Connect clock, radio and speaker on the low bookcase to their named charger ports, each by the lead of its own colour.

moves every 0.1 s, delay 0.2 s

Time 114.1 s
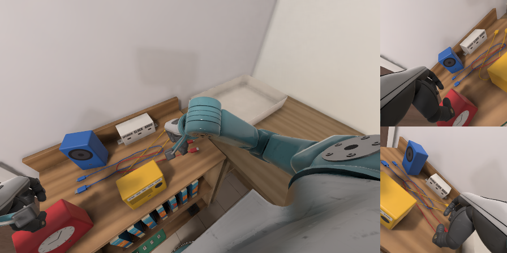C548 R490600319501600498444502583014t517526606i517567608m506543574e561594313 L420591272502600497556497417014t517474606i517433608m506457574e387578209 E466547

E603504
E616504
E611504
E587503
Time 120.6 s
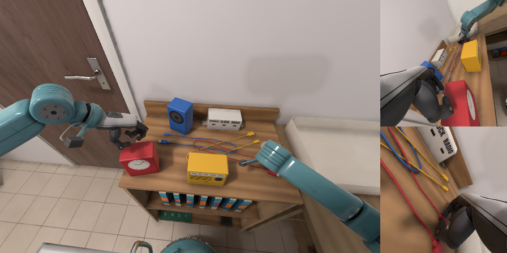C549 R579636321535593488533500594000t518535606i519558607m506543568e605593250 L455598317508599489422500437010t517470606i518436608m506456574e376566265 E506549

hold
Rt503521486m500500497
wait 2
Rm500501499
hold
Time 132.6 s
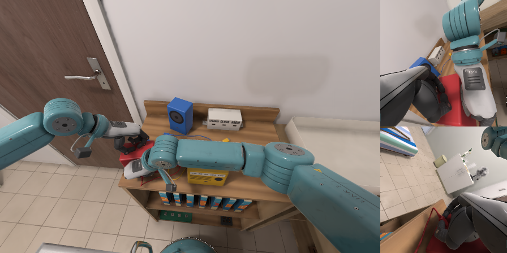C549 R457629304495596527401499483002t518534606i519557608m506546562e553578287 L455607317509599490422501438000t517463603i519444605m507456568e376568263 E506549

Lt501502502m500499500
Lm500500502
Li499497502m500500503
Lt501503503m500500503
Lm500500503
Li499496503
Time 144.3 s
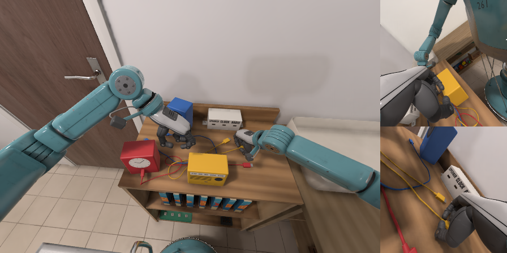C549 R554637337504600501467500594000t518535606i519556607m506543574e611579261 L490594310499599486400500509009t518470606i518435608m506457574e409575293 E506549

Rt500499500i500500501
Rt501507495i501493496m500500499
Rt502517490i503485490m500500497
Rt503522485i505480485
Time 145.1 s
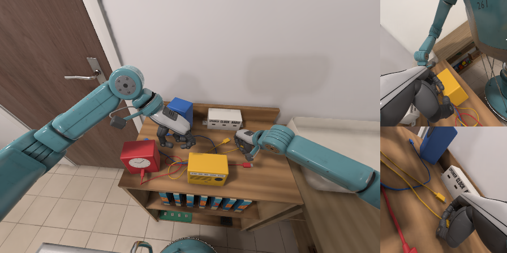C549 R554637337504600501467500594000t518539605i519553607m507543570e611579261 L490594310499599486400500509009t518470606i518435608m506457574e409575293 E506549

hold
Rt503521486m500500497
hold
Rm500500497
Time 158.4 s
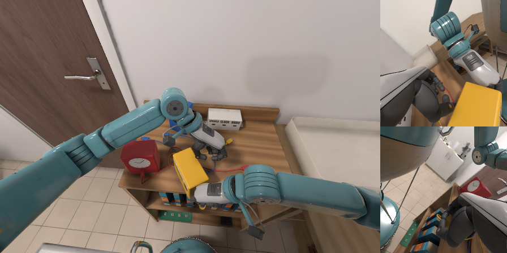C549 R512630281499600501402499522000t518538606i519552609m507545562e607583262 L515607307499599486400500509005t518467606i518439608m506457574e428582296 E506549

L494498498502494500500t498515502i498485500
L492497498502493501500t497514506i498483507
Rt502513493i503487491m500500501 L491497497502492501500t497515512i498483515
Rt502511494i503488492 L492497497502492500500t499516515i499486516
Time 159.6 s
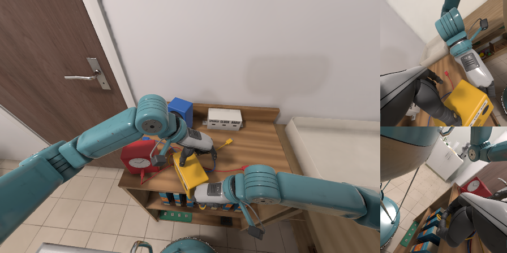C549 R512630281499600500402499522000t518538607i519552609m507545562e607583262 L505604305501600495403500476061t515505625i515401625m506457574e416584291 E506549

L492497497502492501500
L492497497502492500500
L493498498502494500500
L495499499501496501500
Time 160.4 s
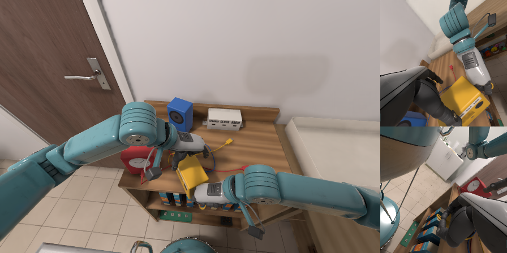C549 R512630281499600501402499522000t518538607i519552609m507545562e607583262 L500602303500600499408499462061t515505625i515401625m506457574e413584289 E506549

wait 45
L500502500500499500500
L498510499500496500500
L497519498500494500500
L497522499
L499520500
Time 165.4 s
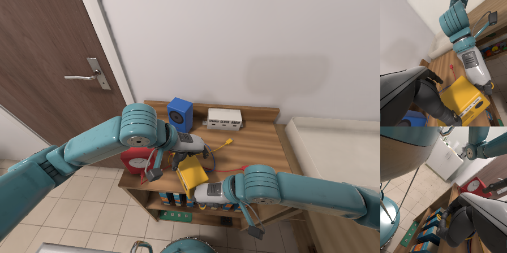C549 R512630281499600501402499522000t518538607i519552609m507545562e607583262 L500605303499600499409499458061t515505625i515401625m506457574e411586286 E506549

L500512500
hold
hold
hold
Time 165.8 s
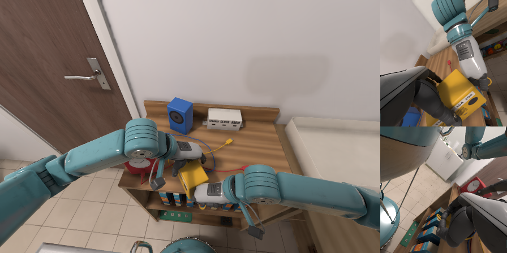C549 R512630281499600501402499522000t518538607i519552609m507545562e607583262 L499612303500600499410499456061t515505625i515401625m506457574e410588284 E506549

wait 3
Lt500496500i500505500
Lt500491499i500510497
Lt500490496i500512493
Lt500490490i500510489
Lt500493491i500503496
Rt502512493 Lt501488500i501509502m500500499
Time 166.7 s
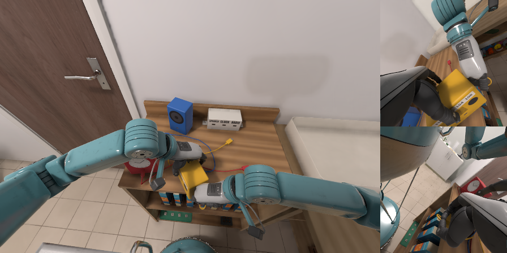C549 R512630281499600501402499522000t518538607i519552609m507545562e607583262 L499612303500600499410499456045t515495623i515413621m506457574e410588284 E506549

Rt502513493i503487491 Lt501478505i502524501m500500497
Rt502511494i503488492 Lt503467502i504536494
Lt503461496i504537490m500500497
L500500500t504458493i504535489m500500497
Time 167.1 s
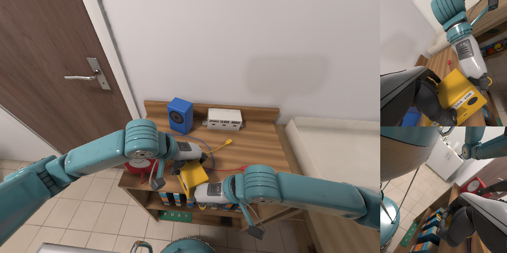C549 R512630281499600500402499522000t518538607i519552609m507545562e607583262 L499612303500600499410499456043t515494622i515416621m506457572e410588284 E506549

Lt505457489i505534487m500500497
Lt505458488m500500497
Lm500500497
Lm500500497
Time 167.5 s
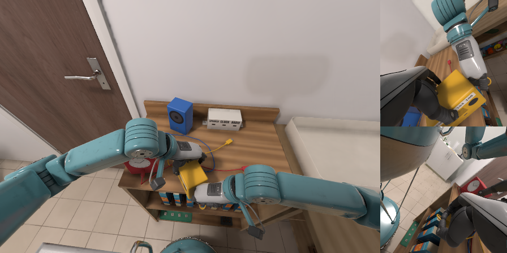C549 R512630281499600500402499522000t518538607i519552609m507545562e607583262 L499612303499600499410499456042t515493623i515416620m506457569e410588284 E506549

hold
Lm500500497
Rt502513492i503487490
Rt502516490i504485488
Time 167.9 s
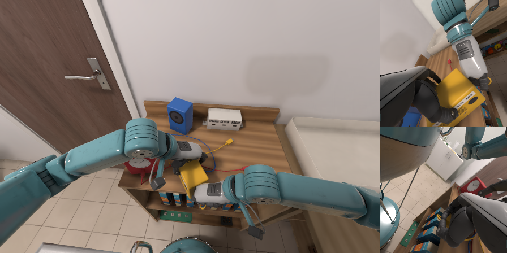C549 R512630281499600500402499522000t518538607i519552609m507545562e607583262 L499612303499600499410499456041t516492623i516415619m506457565e410588284 E506549

Rt502517489i504484487 Lt503461489m500498499
Ri504484488
R503499500
R508498500
R516498500500501500500t502514492i503486490
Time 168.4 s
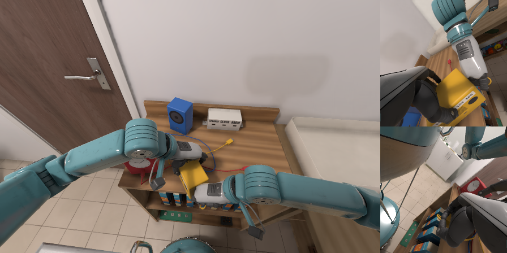C549 R513630281499600501402499522000t518539606i519552609m507545562e607583261 L499612303500600499410499456042t516492623i516415619m506455563e410588284 E506549

R524497501500504500500t502511494i503488492
R531496504500508500500 L501500500501498500500
R535495508500512500500 L502500501501495500500
R536496512500515500500 L504500501500492500500
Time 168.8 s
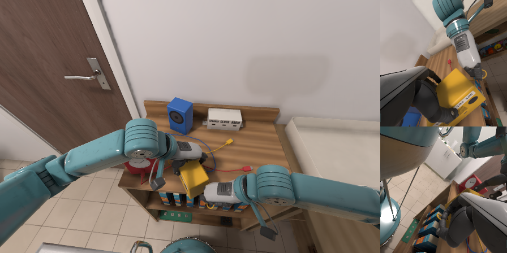C549 R522629281499600501404499528000t518538607i519552609m507545562e615578255 L499612303499600500411499455042t516492623i516415619m506455563e411588284 E506549

R536497515499516499500 L506500502500489499500
R534497518499516499500 L508500502500486499500
R531497523500517500500 L509500502501485499500
R527498527500517500500 L509500502501485499500
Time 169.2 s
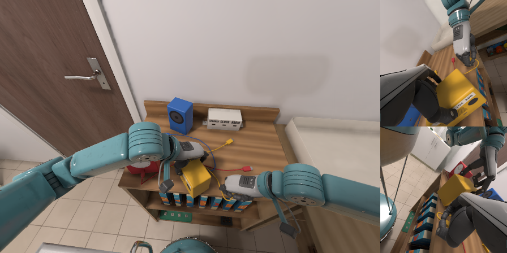C549 R539627289500600500415500552000t518538607i519552609m507545562e624571246 L502612304499600499420499440042t514492623i517415619m506455563e415591284 E506549

R521499532500517500500 L509500502501484499500
R515499536500516500500e497499509 L509500503501484500500
R510499537500516499500 L509500503501484500500
R507499538500517499500 L509500503501484499500e518504501
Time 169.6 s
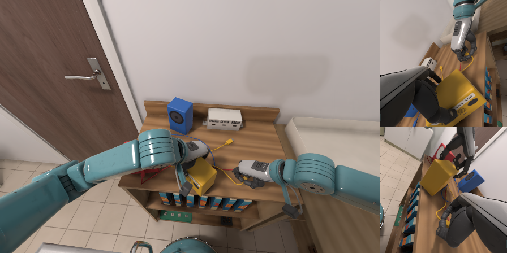C549 R547627303500600500430500571000t518538607i519552609m507545562e625568246 L505612305499600499436498423042t513491623i517415619m506455563e423594283 E506549

R503499538500517500500t502513492i503487490 L509500502501484499500t507461489
R501500538500516500500t502512493i503488491 L509500502501485499500
R499500535500515500500t502513493i503487491 L509500502501485499500
R498500530501513499500t502513492 L508500503501484500500
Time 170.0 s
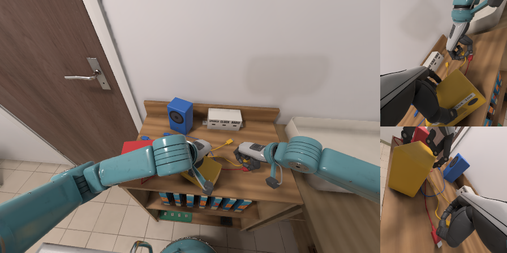C549 R549626319500600499450501586000t518538606i519552609m507545562e620572253 L509612305499600499454499411042t515492623i517415619m506455563e431596284 E506549

R498500523501510499500t502514492i503486490 L508500503501484500500
R498500515500507500500t501511493i502488492 L509500502501485500500
R499500507t501511494 L509500502501485500500
L509499501501486499500e516494506
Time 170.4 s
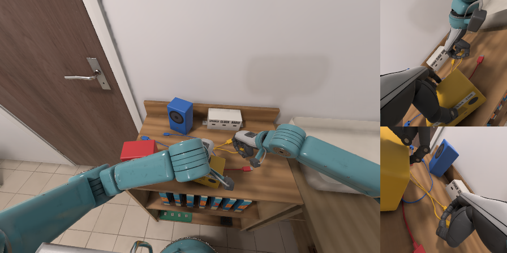C549 R548626328500600499461501592000t518538606i519552609m507545562e614576260 L512612306499600499473499404042t516492623i516415619m506455563e441597283 E506549

R500500500501500500500 L509499501501490499500e505475527
L504500502501493500500e497465535
L499500502501495500500e496477521
hold
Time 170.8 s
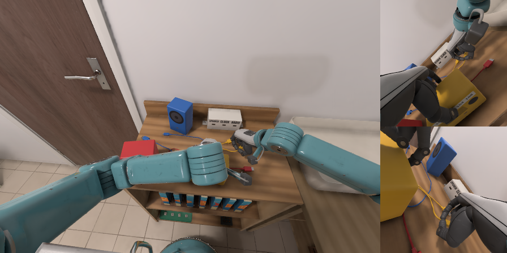C549 R548626328500600500462500592000t517538606i520552609m507545562e614576260 L515612307500600499489499401042t516492623i516415619m506455563e444589291 E506549

R500500499
hold
hold
hold
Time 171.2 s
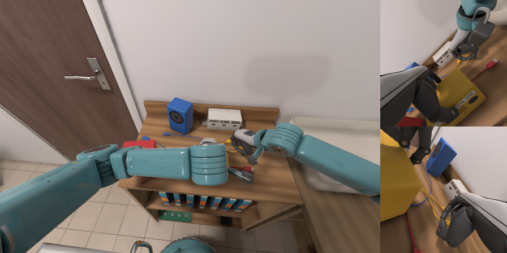C549 R548626328500600500462500592000t517539606i520552609m507545562e614576260 L515612307500600500491500400042t518492623i516415619m506455563e444587292 E506549

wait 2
Lt500477496i501521496
Lt500498500i500502500
Lt500501501i500500502
Lt498501501i501500503
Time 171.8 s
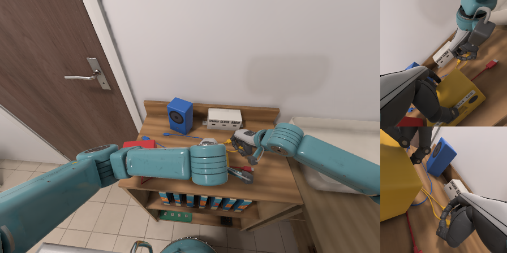C549 R548626328500600500462500592000t517539606i520552609m507545562e614576260 L515612307500600500491500400043t518492623i515413619m506455563e444587292 E506549

Lt500502502i500500505
Li500500505
Lt501509501i500494504m500501504
Lt500509500i500490501m500501506
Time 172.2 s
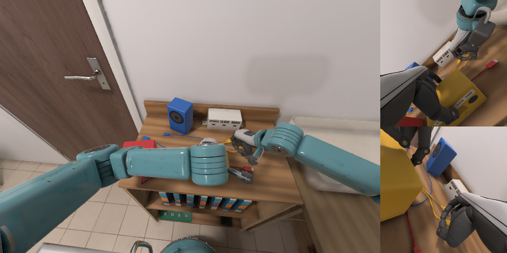C549 R548626328500600500462500592000t517539606i520552609m507545562e614576260 L515612307500600500491500400048t517495625i516410625m506455563e444587293 E506549

Lt498507500i500493500m500500506
Lt498504499m500500506
Lt498502500m500501505
Lm500501504
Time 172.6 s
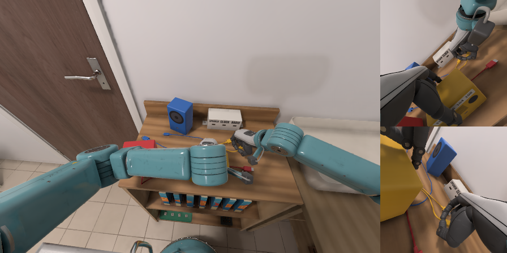C549 R548626328500600500462500592000t517539606i520552609m507545562e614576260 L515612307500600500491500400061t516504624i516401626m506456571e444587292 E506549

L500497501
L500491501e501488510
L501484500m500500501e501473520
L500478500e501463525
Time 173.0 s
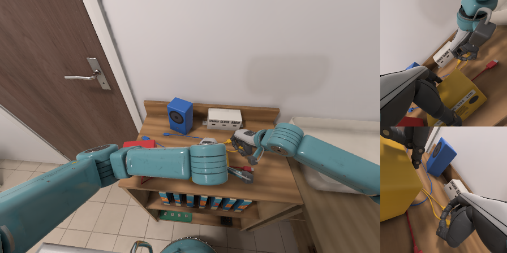C549 R548626328500600500462500592000t517539606i520552609m507545562e614576260 L515610307500600500491500400061t515505625i516401626m506456574e444585294 E506549

L500480500e501467520
L500489500
L500497500
hold
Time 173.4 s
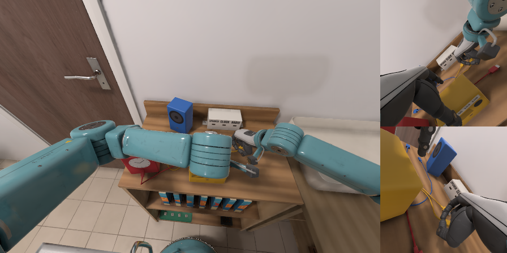C549 R548626328500600500462500592000t517539606i520552609m507545562e614576259 L515603307500600500491500400061t515505625i516401626m506456574e444573302 E506549

hold
hold
hold
hold
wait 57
